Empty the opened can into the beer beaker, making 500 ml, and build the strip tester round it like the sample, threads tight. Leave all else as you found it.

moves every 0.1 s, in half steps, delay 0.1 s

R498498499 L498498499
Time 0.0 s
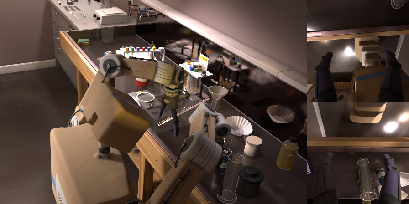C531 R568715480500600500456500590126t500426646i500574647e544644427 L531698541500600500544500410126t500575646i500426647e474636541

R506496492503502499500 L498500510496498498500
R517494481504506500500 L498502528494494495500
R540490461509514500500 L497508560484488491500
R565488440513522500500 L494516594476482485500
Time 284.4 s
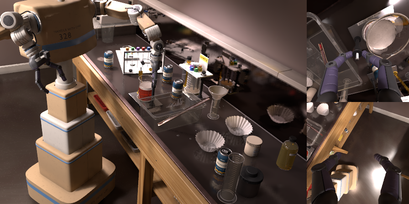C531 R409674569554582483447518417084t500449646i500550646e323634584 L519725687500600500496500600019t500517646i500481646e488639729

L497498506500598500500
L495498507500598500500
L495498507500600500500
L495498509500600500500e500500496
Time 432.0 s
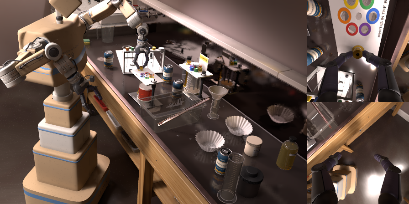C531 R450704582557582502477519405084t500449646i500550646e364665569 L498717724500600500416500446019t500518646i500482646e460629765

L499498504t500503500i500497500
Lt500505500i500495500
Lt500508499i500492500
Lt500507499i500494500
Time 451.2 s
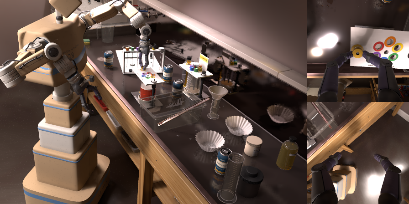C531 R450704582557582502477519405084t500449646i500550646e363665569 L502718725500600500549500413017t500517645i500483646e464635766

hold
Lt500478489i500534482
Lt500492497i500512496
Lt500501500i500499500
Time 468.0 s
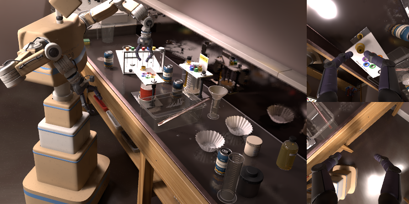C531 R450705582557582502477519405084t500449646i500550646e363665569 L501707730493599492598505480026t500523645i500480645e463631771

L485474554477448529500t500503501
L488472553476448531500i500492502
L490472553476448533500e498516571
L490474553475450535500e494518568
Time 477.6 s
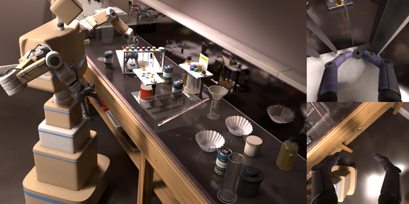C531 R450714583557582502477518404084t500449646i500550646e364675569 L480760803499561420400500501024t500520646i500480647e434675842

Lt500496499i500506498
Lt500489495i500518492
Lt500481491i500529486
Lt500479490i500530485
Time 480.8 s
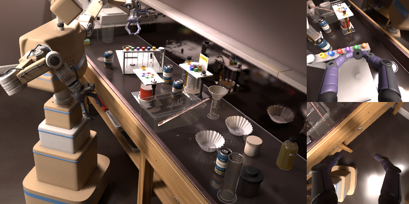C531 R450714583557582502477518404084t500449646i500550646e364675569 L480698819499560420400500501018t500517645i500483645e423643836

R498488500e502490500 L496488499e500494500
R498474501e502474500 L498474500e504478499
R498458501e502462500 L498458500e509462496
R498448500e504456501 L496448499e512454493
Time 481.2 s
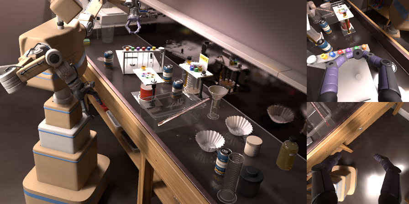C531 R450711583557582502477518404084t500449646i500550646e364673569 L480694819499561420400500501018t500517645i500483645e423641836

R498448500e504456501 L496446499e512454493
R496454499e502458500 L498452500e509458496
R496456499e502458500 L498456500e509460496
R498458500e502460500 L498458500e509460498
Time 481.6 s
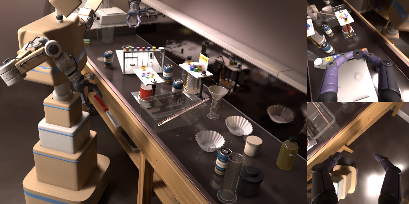C531 R450701583557582502477518404084t500449646i500550646e364663569 L480684819499561420400500500018t500517645i500483645e425632835

R498460500e502462500 L496458499e509460498
R498460500e502462500 L496460499e509462498
R498460500e502462500 L498460500e509462496
R498468500e500464500 L498468500e510466500
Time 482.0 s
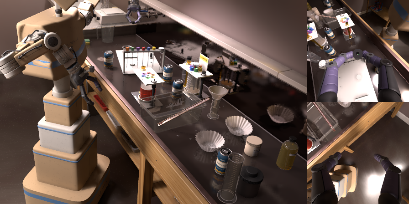C531 R450692583557582502477518404084t500449646i500550646e364655569 L480676819499560420400500500018t500517645i500483645e426623834

R498482500e498476500 L498480500e510476500
hold
L496498499
R496498499
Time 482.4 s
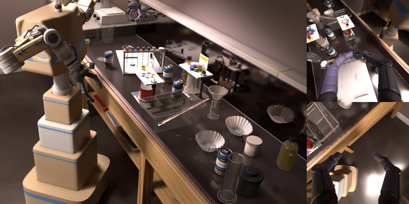C531 R450689583557582502477518404084t500449646i500550646e364650569 L480673819499561420400500501018t500517645i500483645e427618834

hold
hold
hold
L495500503500498500500
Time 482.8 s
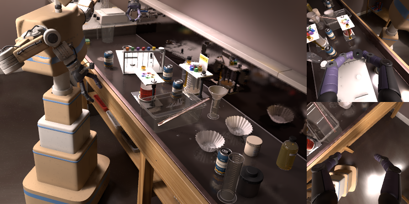C531 R450689583557582502477518404084t500449646i500550646e363650569 L480673819499561420400500501018t500517645i500483645e427618834

L492504506500496500500
L488508507500494500500
L486512509500492500500
L485518511500490500500e471514520
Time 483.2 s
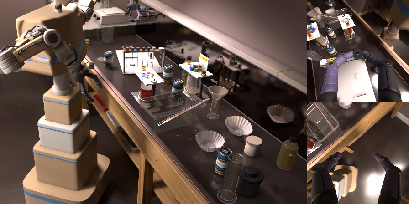C531 R450689583557582502477518404084t500449646i500550646e363650569 L479675820502560420400499497018t500517645i500483645e426619835

L484524508500488500500
L483530504500488500500
L484536498500490500500
L489542487500492500500e465532525
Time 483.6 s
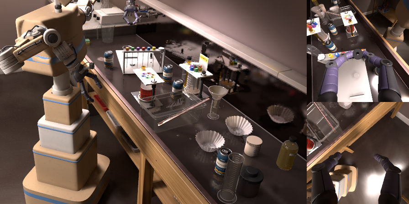C531 R450689583557582502477518404084t500449646i500550646e363650569 L476681821509560421401499489018t500517645i500483645e419622840

L492548473502492500500
L496554456
L507562419500502500500
L518560381500512500500
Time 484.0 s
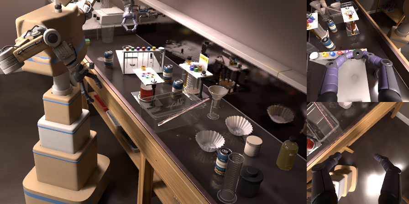C531 R450689583557582502477518404084t500449646i500550646e364650569 L475692814512560421401499484018t500517645i500483645e412631845

L519540383500516498500e534582514
L512518414500514498500e537574507
L506504440500510498500e533560500
L504500450500510500500e536542496
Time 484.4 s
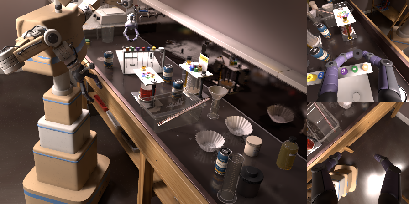C531 R450689583557582502477518404084t500449646i500550646e364650569 L479701793504560420400500494018t500517645i500483645e417647848

L504498450500512500500e539526491
L505496444500512500500e542520489
L505494435500514500500e543518485
L504492429500516498500e548512480
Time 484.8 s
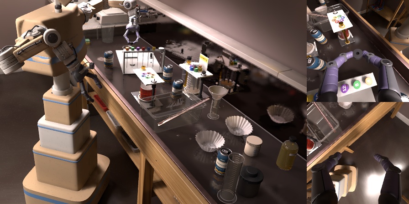C531 R450689583557582502477518404084t500449646i500550646e363650569 L480701782498560420400499503018t500517645i500483645e424654847

L502488420498520500500e557508476
L500482414498522500500e560488471
L497478415500524500500e562474465
L495474419500524498500e558468462
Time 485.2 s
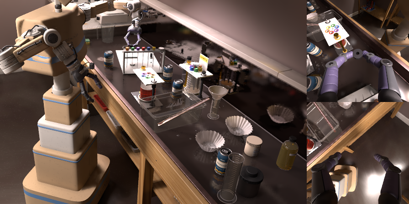C531 R450689583557582502477518404084t500449646i500550646e363649569 L480698762483560422402500521018t500517645i500483645e439653840

L494476431500520498500e548470462
L492478445498516500500e536466469
L495482462498512500500e526470475
L496484474500510500500e524478479
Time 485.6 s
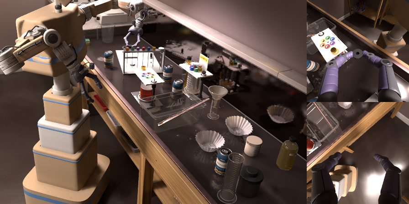C531 R450689582557582502477518405084t500449646i500550646e363650569 L479695750474560424405500532018t500517645i500483645e446648834

L496488483500506500500t500480491i500528487e516486485
L498492491e507486489
L499494498498502500500e503490495
Le503496497
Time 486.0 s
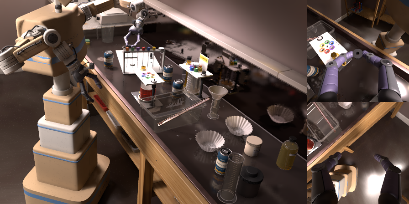C531 R450690582557582502477518404084t500449646i500550646e363650569 L479693747471560426407500536018t500517645i500483645e449644831

hold
hold
hold
hold
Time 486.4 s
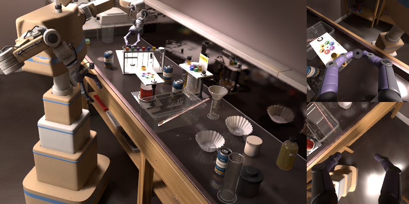C531 R450689583557582502477518405084t500449646i500550646e363650569 L479693747471560425407500536018t500517645i500483645e449643831

hold
hold
L497498503
hold
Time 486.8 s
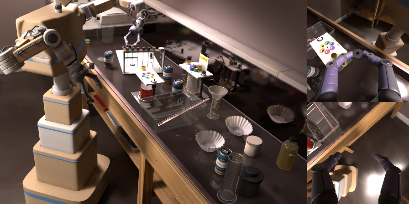C531 R450689583557582502477518404084t500449646i500550646e363650569 L479693747471560425407500536018t500517645i500483645e449643831

hold
hold
B502498499
B509492496
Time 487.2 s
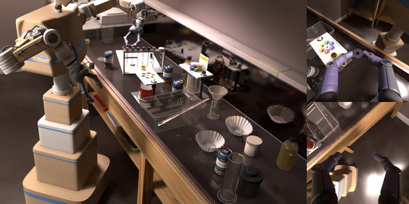C531 R450689582557582502477518405084t500449646i500550646e363650569 L479693747471560425407500536018t500517645i500483645e449644831

B518484491
B527477487
L500498490502500500500 B534471484
B538467482
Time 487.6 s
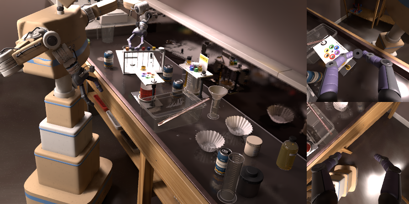C531 R453689571557582500474518405084t500449646i500550646e365650562 L487693735469560426408500539018t500517645i500483645e457643821

B540464481
B539466481
B535470483
B529475486
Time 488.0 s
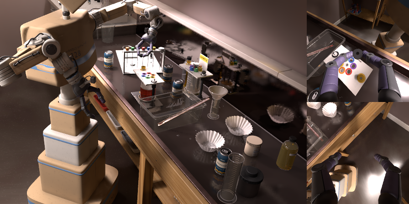C531 R457690546557582497468519407084t500449646i500550646e369650541 L501693707464560429410500544018t500517645i500483645e478643794

B520483490
B510492495
hold
hold
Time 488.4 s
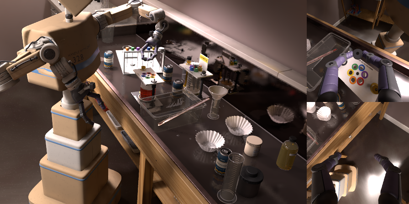C531 R458690538557582496466519408084t500449646i500550646e370650535 L505693699463560429411500546018t500517645i500483645e483644787

L500498502
hold
hold
hold
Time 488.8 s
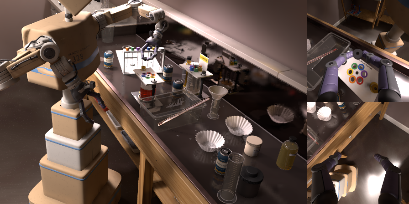C531 R458689539557582496467518408084t500449646i500550646e370650535 L505693700463560429411500546018t500517645i500483645e484643786

hold
hold
hold
hold
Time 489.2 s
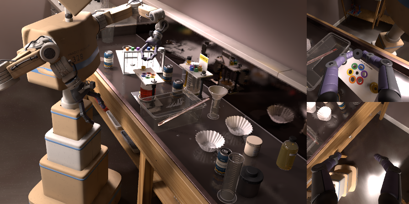C531 R458689539557582496467518408084t500449646i500550646e370650535 L505693700463560429411500546018t500517645i500483645e484643786

L507504489500502500500
L517510474
L534522450500506500500
L549532433500508500500
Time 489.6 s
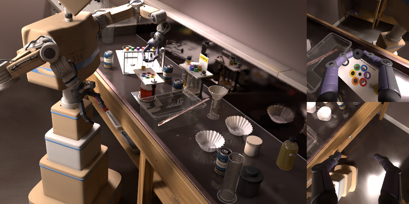C531 R458689539557582496467518408084t500449646i500550646e370650535 L508694696462560430412500547018t500517645i500483645e486643783

L544540439500506500500
L532544456500504498500
L515540478
L505534495
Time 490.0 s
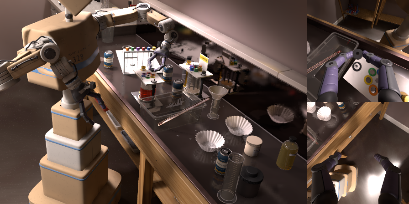C531 R458690539557582496467518408084t500449646i500550646e370650535 L516704684458560432415499552018t500517645i500483645e496645768

L500526502
L498524502
L498516502
L498510502
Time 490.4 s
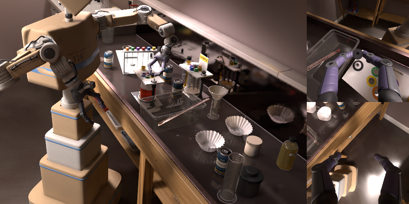C531 R458689539557582496467518408084t500449646i500550646e370650535 L517710684459560432414500552018t500517645i500483645e498648765

hold
hold
hold
L500498504
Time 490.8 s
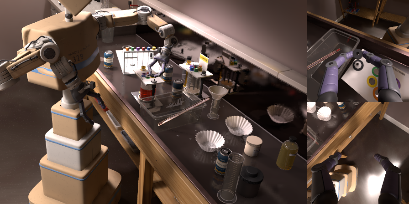C531 R458689539557582496467518408084t500449646i500550646e370650535 L517711684459560432414500552018t500517645i500483645e498649765

L503502506
L506504513
L508506517
L508508517
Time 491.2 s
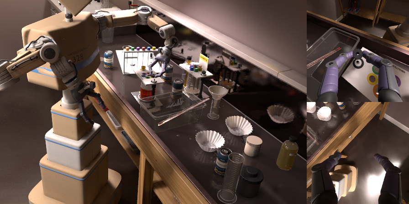C531 R458689539557582496467518408084t500449646i500550646e370650535 L518712685459560432414500552018t500517645i500483645e498649765

L508510515
L503510508
L500508502
L498506502
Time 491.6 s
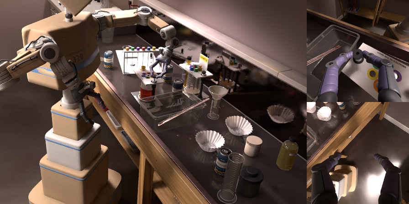C531 R458689539557582496467518408084t500449646i500550646e370650535 L520714687459560432414500552018t500517645i500483645e498650765

hold
hold
hold
L500498502
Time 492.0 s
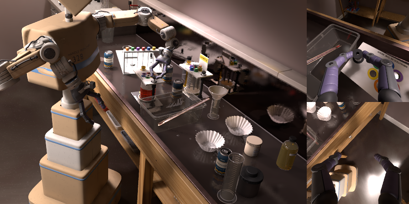C531 R458689539557582496467518408084t500449646i500550646e370650535 L520715687459560432414500552018t500517645i500483645e498650765

hold
L498500502
L498502502
L498504502
